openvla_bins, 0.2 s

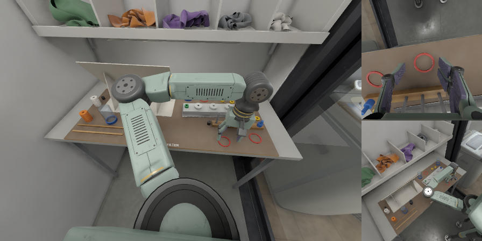R 210 70 524, 0 67 75, -97 -18 16, 70. Base. Head 5 49. Camera 1304, 0 -66 -75

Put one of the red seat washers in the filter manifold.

125 130 138 129 129 129 149 128 128 128 128 128
